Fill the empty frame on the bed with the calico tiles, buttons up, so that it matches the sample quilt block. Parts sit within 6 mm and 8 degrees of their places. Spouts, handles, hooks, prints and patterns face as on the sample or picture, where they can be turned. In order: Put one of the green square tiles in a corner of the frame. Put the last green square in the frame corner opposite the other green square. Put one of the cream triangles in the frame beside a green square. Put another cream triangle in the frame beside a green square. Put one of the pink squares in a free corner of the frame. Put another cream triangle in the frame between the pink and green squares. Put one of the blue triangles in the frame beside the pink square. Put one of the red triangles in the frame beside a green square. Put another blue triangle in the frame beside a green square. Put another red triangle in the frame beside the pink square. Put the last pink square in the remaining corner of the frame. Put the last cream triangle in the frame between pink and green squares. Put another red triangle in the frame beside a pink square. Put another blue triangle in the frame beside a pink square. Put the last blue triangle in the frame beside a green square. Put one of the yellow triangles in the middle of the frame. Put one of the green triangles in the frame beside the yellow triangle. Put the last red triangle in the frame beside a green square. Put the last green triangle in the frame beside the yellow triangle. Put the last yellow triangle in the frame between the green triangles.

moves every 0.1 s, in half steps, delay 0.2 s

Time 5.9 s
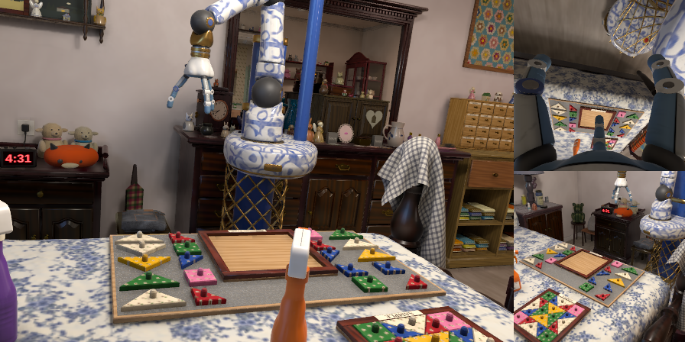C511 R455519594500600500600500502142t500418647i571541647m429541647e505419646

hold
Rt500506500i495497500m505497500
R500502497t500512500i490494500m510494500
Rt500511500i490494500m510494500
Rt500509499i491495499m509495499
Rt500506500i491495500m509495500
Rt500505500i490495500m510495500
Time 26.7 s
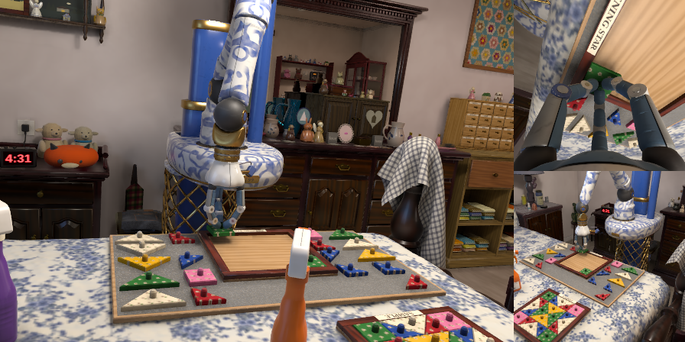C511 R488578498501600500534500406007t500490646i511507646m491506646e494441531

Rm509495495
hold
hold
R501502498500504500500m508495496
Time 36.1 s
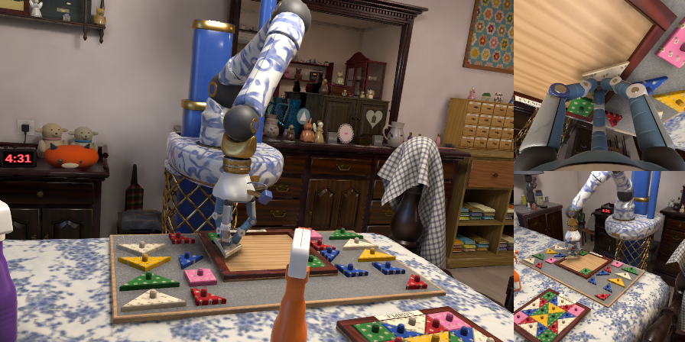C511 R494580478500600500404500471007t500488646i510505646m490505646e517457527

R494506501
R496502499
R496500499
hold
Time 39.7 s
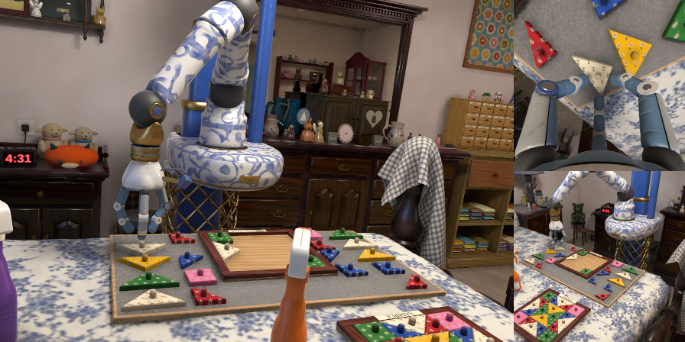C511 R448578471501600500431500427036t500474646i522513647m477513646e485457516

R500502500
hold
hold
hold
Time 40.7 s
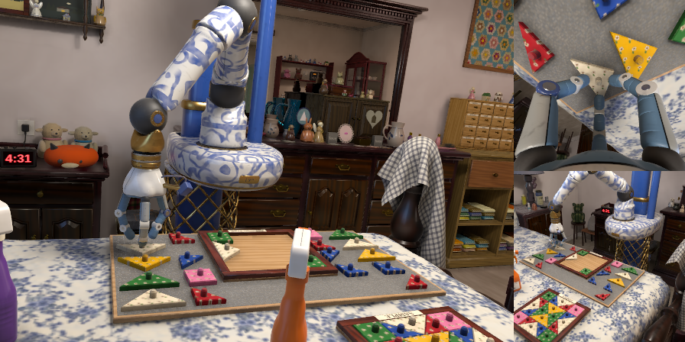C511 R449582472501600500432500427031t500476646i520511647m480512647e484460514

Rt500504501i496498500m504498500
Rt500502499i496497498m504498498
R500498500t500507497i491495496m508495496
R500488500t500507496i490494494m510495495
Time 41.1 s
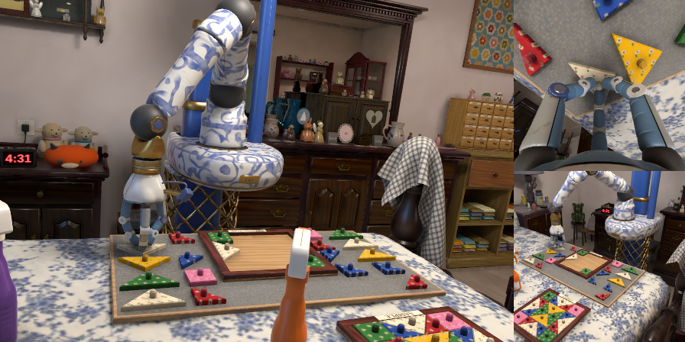C511 R449584472501600500432500427011t500486647i511506647m488506647e484461513

R502478501
R506468505t500507497
R515462510i491495495
R537460521m509495495
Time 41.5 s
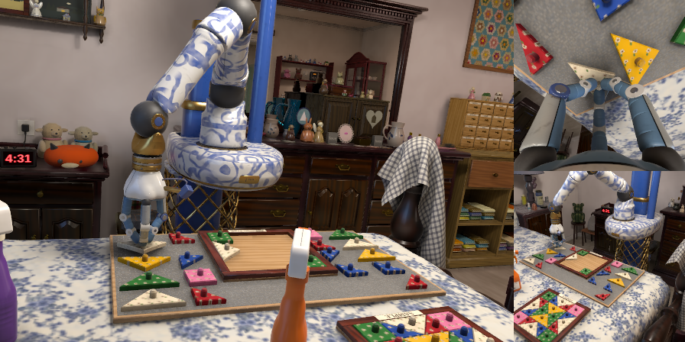C511 R449582472501600500432500427007t500487646i509505646m490505646e485459514

R563464534
R588476550500498500500e558458546
R608490561
R620498566500496500500
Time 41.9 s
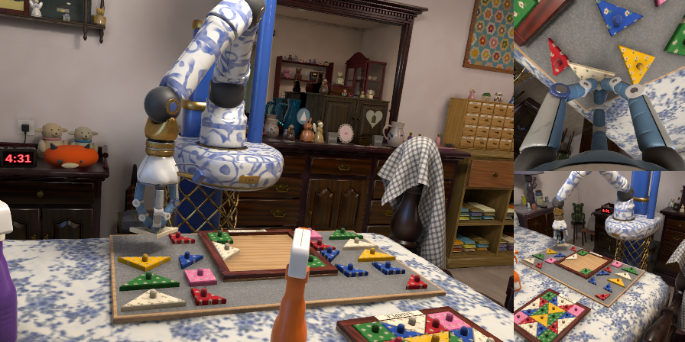C511 R456574476500600500432500427007t500488646i509505646m490505646e490451520

R618500567
R620500568501498498500
R618500567501498498500
R600506557
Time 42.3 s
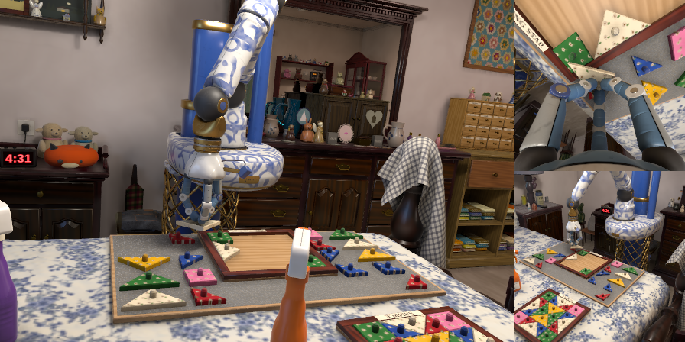C511 R480573489500600499434499425007t500488646i509505646m490505646e503444532

R583512548503498500500
R558520533
R539524519501498498500
R518518510
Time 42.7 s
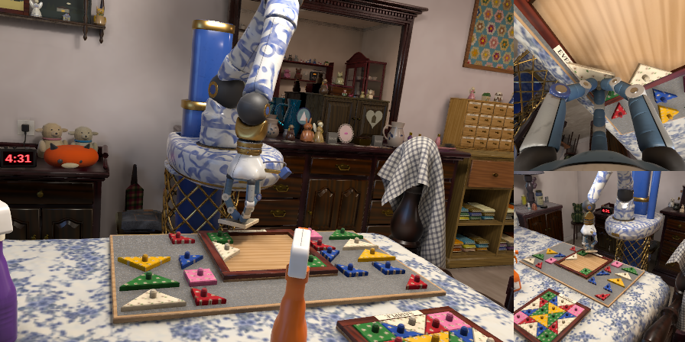C511 R501574502500600499435499424007t500488646i509505646m490505646e513441542

R506510502
hold
R498502499
hold
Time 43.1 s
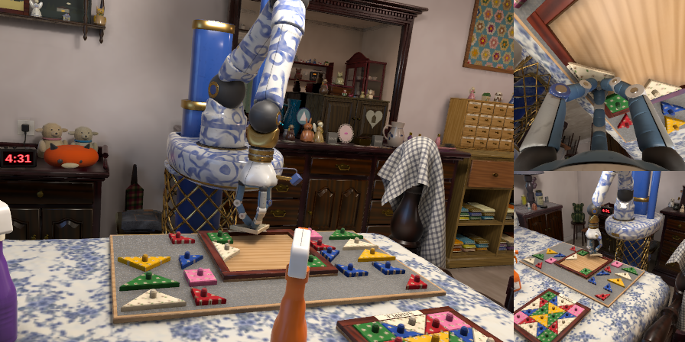C511 R507578505500600500435500424007t500488646i509505646m490505646e515442541

hold
hold
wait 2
R500502500500502500500
R500506497500506500500
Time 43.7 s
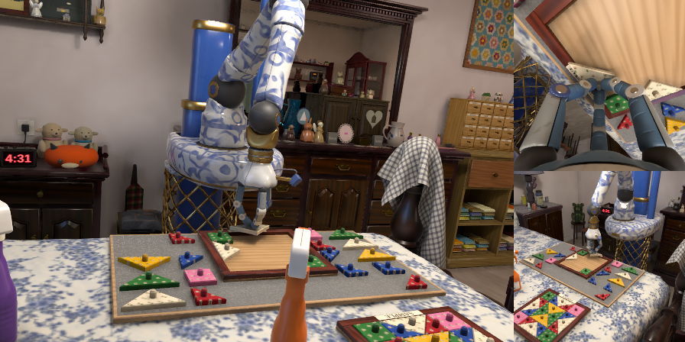C511 R507578505500600500435500424007t500488646i509505646m490505646e515443541

R498510496500506500500
R500512497500504500500
R500512500
R500512500
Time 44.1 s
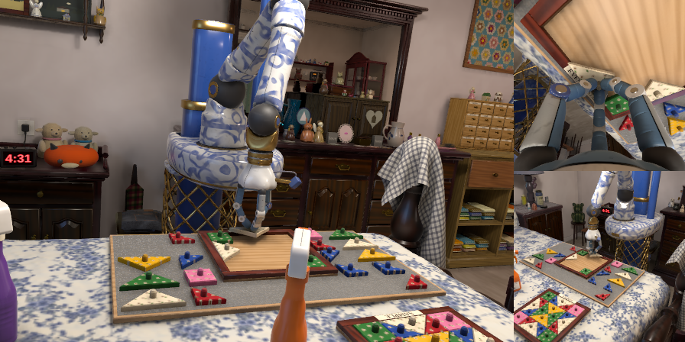C511 R506579504500600500433500426007t500488646i509505646m490505646e515443540

R499510502
R499508502
R499506504m508494495
R499504504
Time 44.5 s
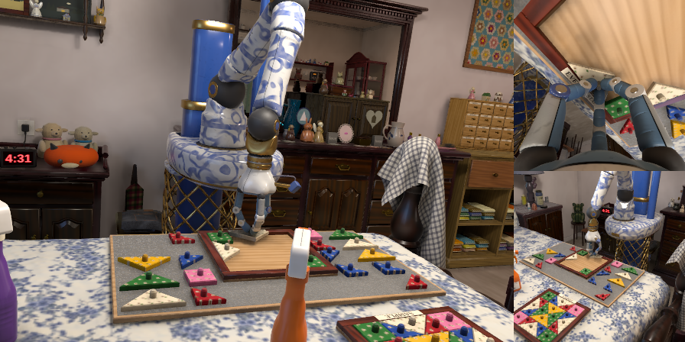C511 R506582504500600500433500426007t500488646i509505646m490505646e515445538

R497500503
R499500502
R499500502
hold
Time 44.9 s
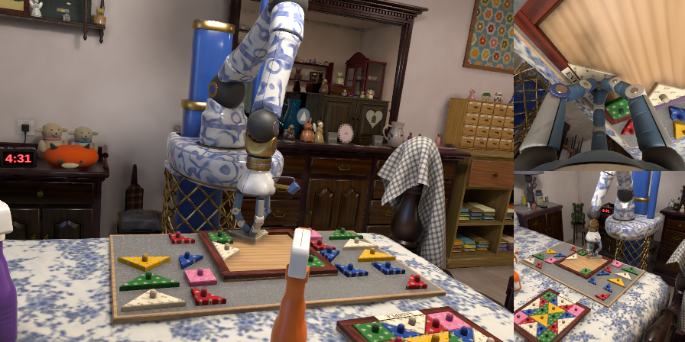C511 R506582505500600500433500426007t500487646i509505646m490505646e515445537

hold
Rt500503499i495497498m504497498
Rt500501500i499500500m501500500
Rt500499500i501501500m499501500
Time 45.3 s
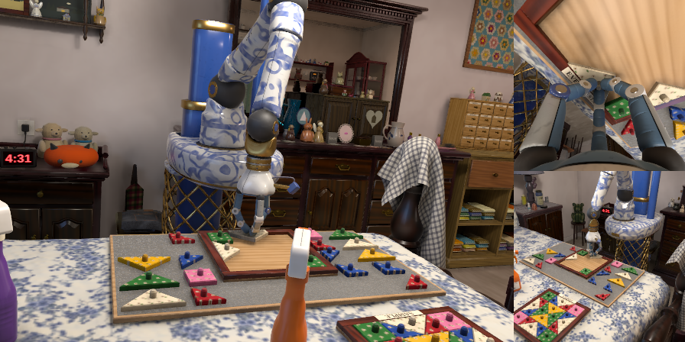C511 R506583505500600500433500426007t500487646i509505646m490505646e514445537

Rt500499500i501501500m498501500
Rt500498499i502501499
Rt500497499i502501499m498501499
Rt500492500i508505500m493504500
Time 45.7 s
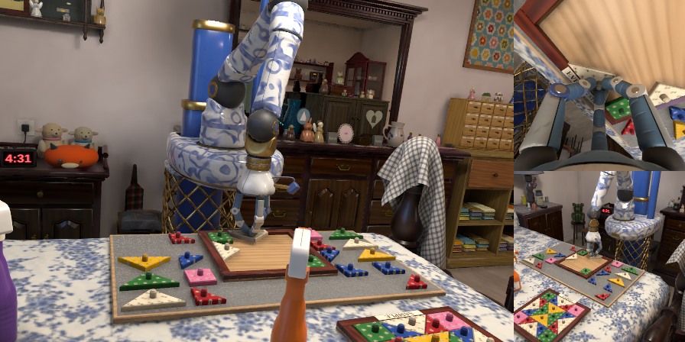C511 R506583505500600500433500426011t500486647i511506647m488506646e514445537

Rt500489500i511506500m490506500
Rm491506501
Ri506503500
hold
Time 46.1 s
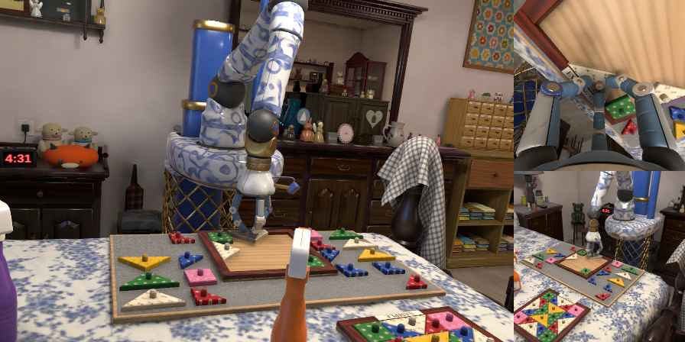C511 R506583505500600500433500426028t500476646i519511646m481510646e515445537

hold
R500492500
R500480500
R503470503
R507464504
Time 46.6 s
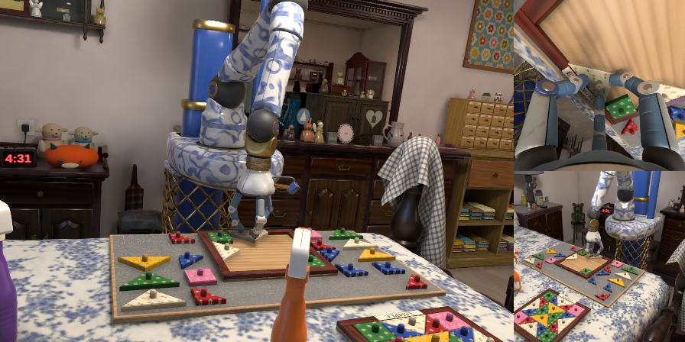C511 R506582505500600500433500426036t500474646i523513646m478513647e515445537

R521468509
R542478519
R565490531e540496546
R586496540e547500552
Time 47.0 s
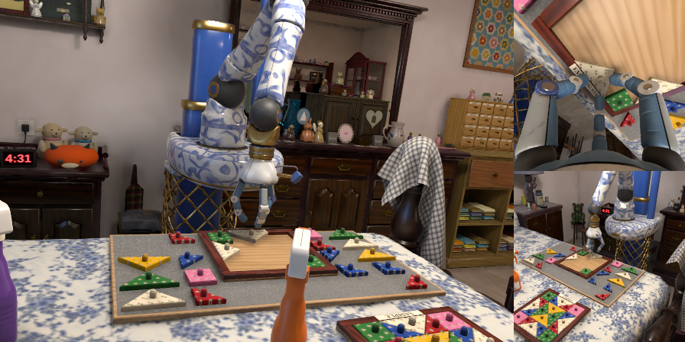C511 R508575506501600500433500426036t500474646i523513646m478513647e516441544

R597498546e549504557
R600500549e547506560
R594502547e542508553
R577506538e534510541
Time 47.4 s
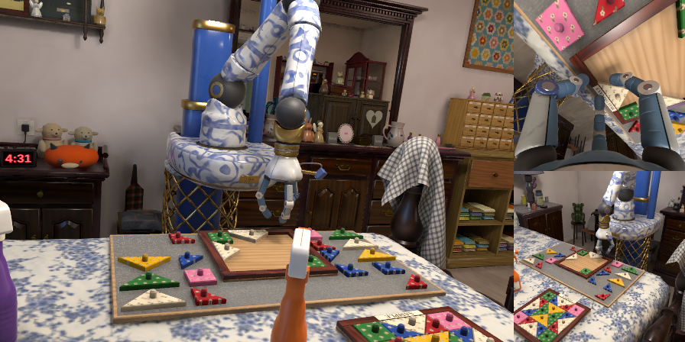C511 R524574514500600500433500426036t500474646i523513646m478513647e525441554

R559510529e528512526
R540516518e521514512
R522518511e514512502
R509512505e505508497
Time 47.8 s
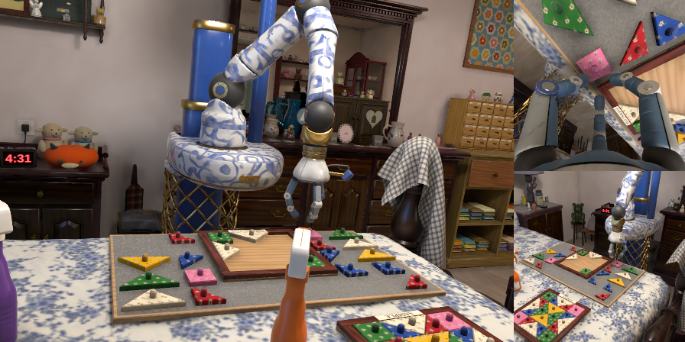C511 R541575522500600500432500426036t500474646i523513646m478513647e533443564

R503506500e501502496
Re498500496
hold
hold
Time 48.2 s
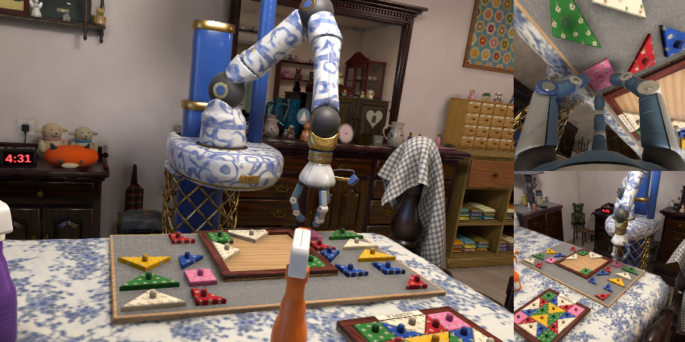C511 R544578524500600500433500426036t500474646i523513646m478513647e535445564

hold
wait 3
R497520497t500505500i496498500m505497500
R494538495t500510500i491495500m510494500
R497532495t500511500i490495500m511494499
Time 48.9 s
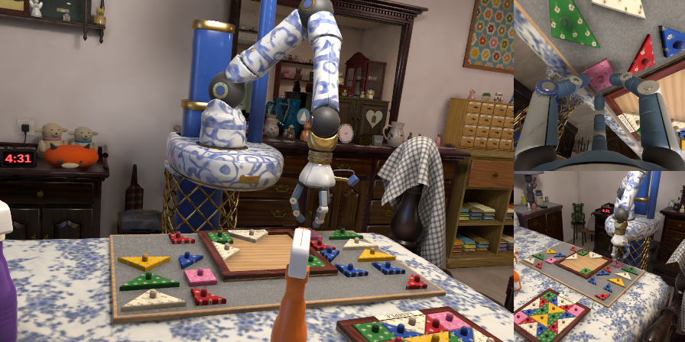C511 R544578523500600500433500426036t500474646i523513646m478513647e535445564

R498512499t500511500i490495500m505497499
Rt500504500i496498500m505497500
Rt500502500i498499500m501499500
R500500500t500503499i496497498m505497498
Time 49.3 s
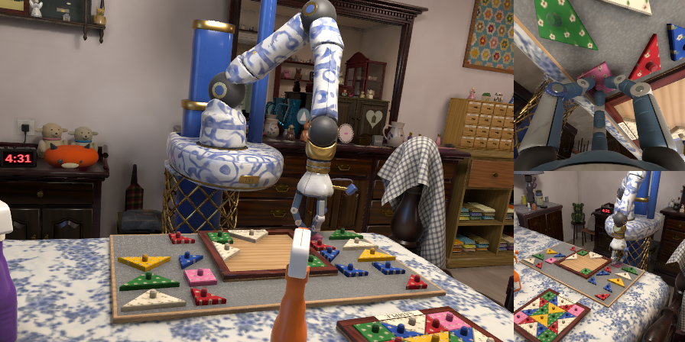C511 R544584523500600500433500426014t500485646i514508647m487507646e536449559

R500498500t500506497i491495495m509495495
R500490500t500507497i490495495m510494495
R498478499t500506497
R494468498i492496496m508496496
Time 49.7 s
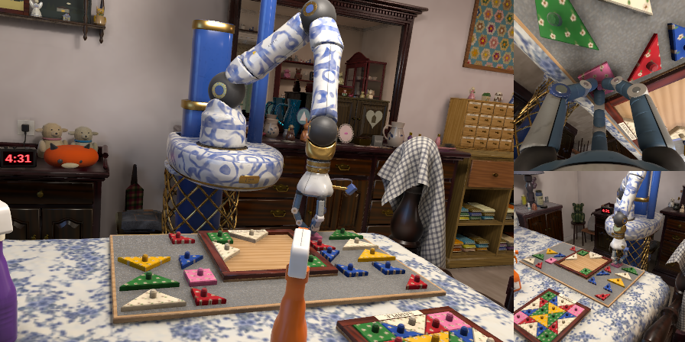C511 R544584523500600500433500426008t500488646i511506646m490506646e536448559

R485462490
R466460475500498500500
R447462461500496500500
R434482451500496500500
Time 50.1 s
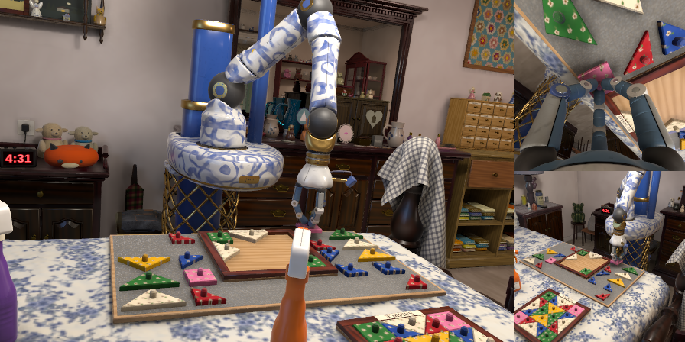C511 R542578522500600500433500426007t500489646i510506646m490505646e533444562

R436504452500496500500e480502455
R448520462
R465524476
R482518487
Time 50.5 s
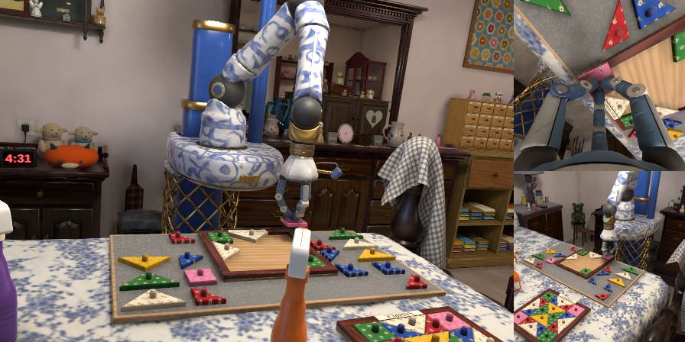C511 R530574513501600500435501424007t500489646i510506646m490505646e527442555

R494510495
R500504500
hold
R500502500
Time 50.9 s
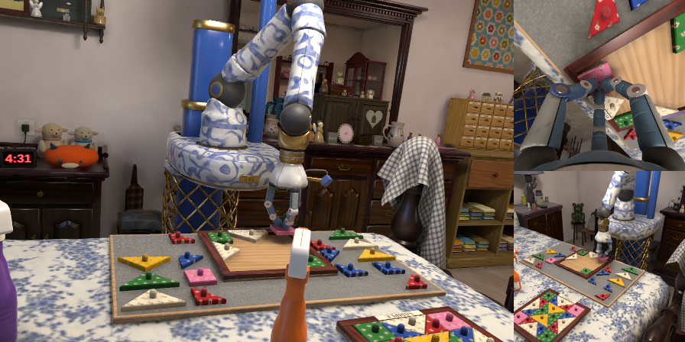C511 R525577509501600500435500424007t500489646i510506646m490505646e526444550

hold
hold
hold
hold
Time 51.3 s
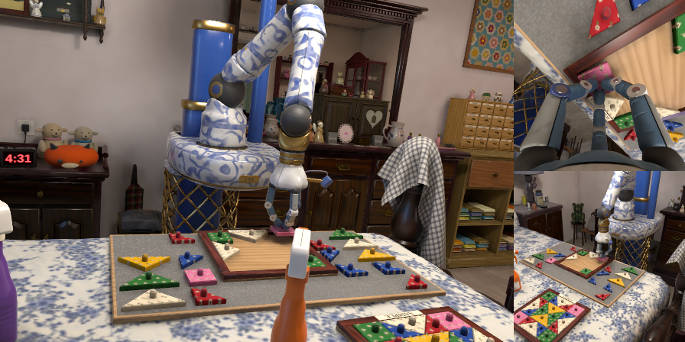C511 R525578509501600500435500424007t500489646i510506646m490505646e526444549

R500502500500498500500
R498506499500494500500
R498510499500494500500
R499510502500496500500
R499510502
R499510502
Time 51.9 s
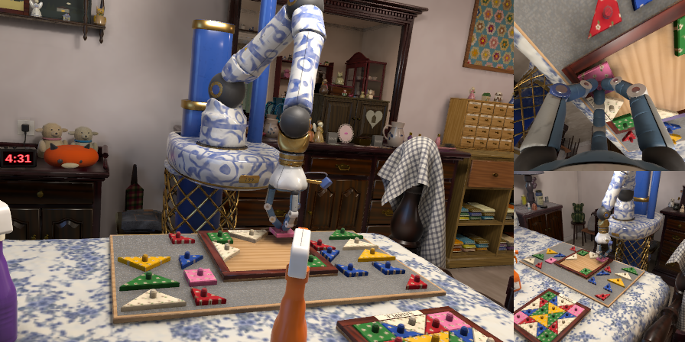C511 R525579509501600500437500422007t500489646i510506646m490505646e526445548

R502510501
R502508504
R502506507
R501504508
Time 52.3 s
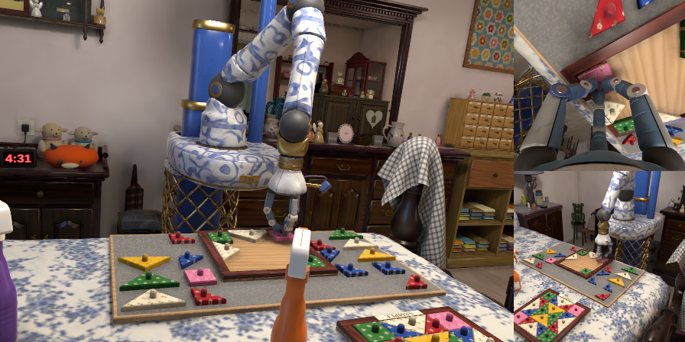C511 R525581509501600500438500422007t500489646i510506646m490505646e526446547

R501502508
hold
hold
hold
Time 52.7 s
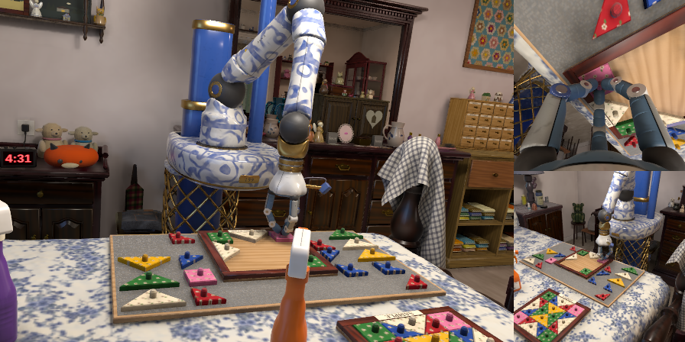C511 R525582511501600500438500422007t500489646i510506646m490506646e526446546

Rt500503499i496498498m504497498
Rt500499500i500499500m501500500
Ri501500500m499500500
Rt500498500i501501500m499501500
Rt500498500i502501500m498501500
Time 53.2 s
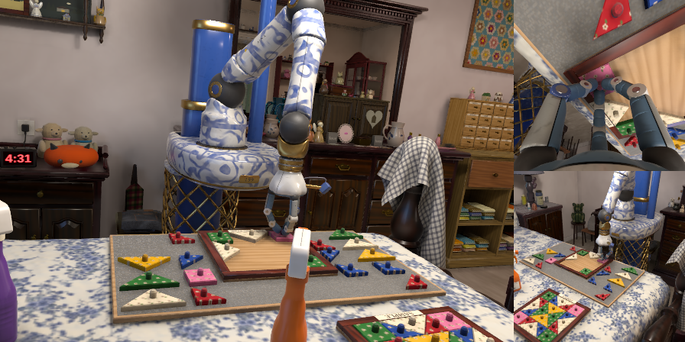C511 R526582511501600500438500422008t500488646i511506646m490506646e526446546

Rt500497500i502501500m497501500
Rt500491500i508504500m492504500
Rt500489500i509506500m490506500
Ri508505500
Rt500495500
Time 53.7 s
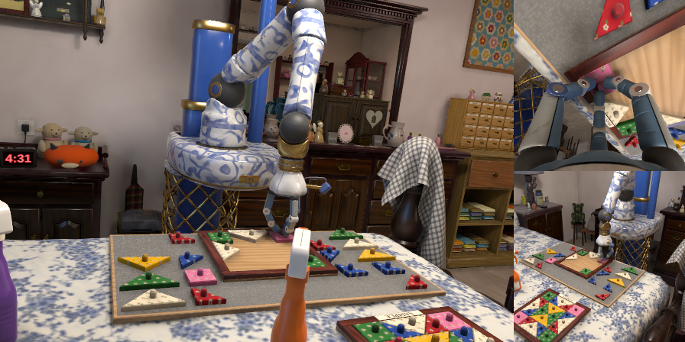C511 R526582511501600500438500422017t500483646i514508646m486508646e526446547

hold
hold
R500492500
R500480500
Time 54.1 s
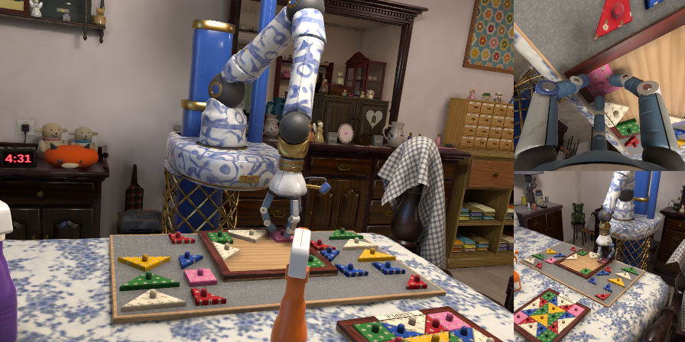C511 R526582511501600500438500422035t500474646i522513646m478513646e526446546

R503470500
R508464499
R527466502
R551478504
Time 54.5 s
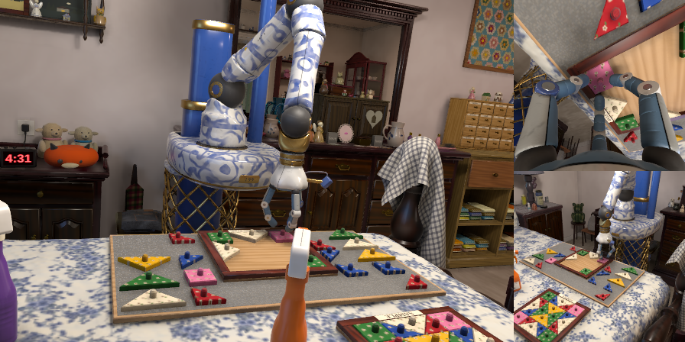C511 R526578511501600500438500422036t500474646i522513646m478513646e526444549

R581490505
R604498506
R621498507500502500500
R626498508
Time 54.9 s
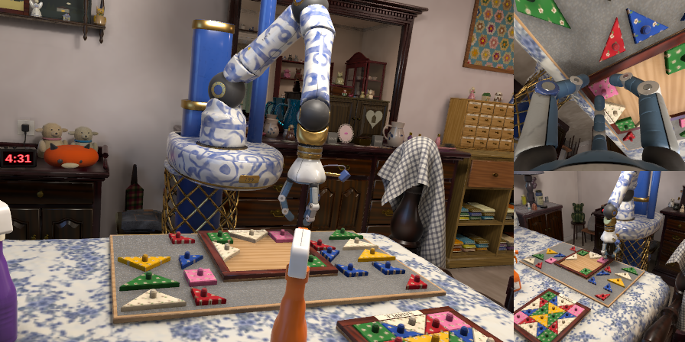C511 R539574512500600500438500422036t500474646i522513646m478513646e530444557

R616502508
R597506505
R571510505e531536516
R551516504
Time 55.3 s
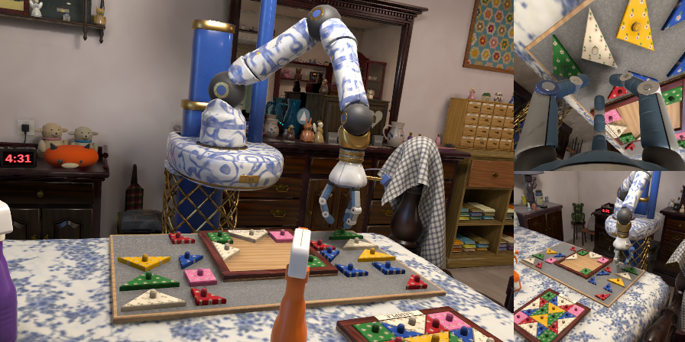C511 R564574513499600500437500422036t500474646i522513646m478513646e541451565

R530518501
R511512499
R501506498
hold
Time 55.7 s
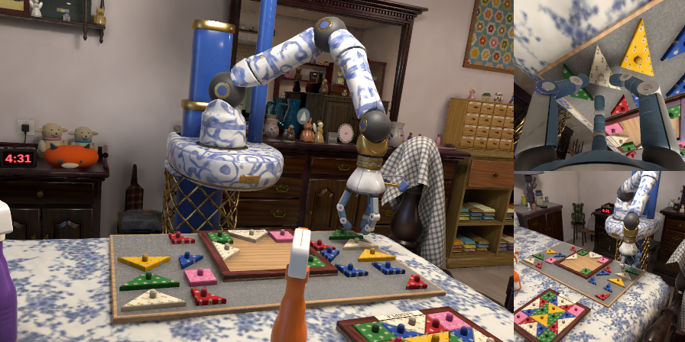C511 R573577514500600500437500423036t500474646i522513646m478513646e547458567

R499502502
hold
hold
hold
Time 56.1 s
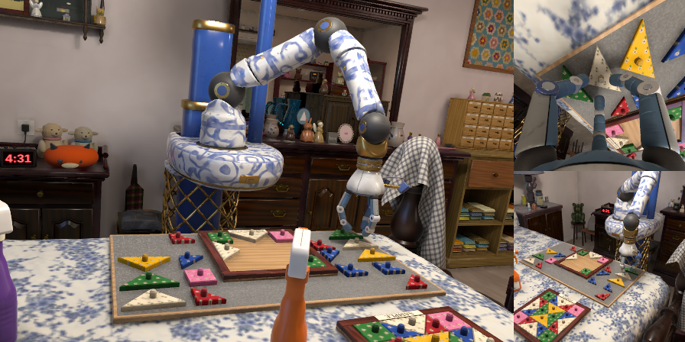C511 R573578514500600500437500422036t500474646i522513646m478513646e547459566

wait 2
R498520496t500504500i496498500m504497500
R495536493500502500500t500510500i491495500m509495500
R497532495t500511500i490494500m510494500
R498514499t500511500i490494500m509495500
Rt500502499i496498498m504498498
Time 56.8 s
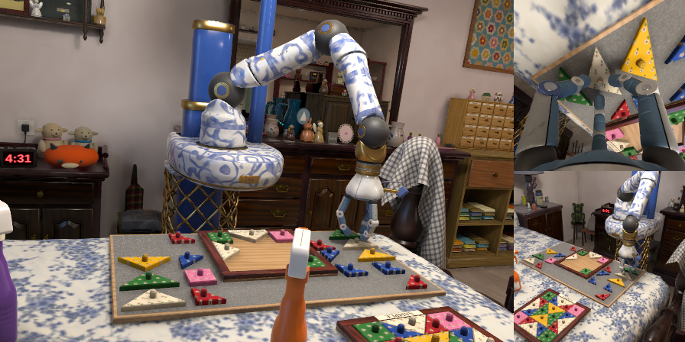C511 R573582513500600500436500423028t500478646i519511646m481511647e548461565

Rt500500501i499499500m502499500
Rt500500501i499499500m501499500
R500496500t500504499i495497498m505497498
R500488500t500502500i499500500m501499500
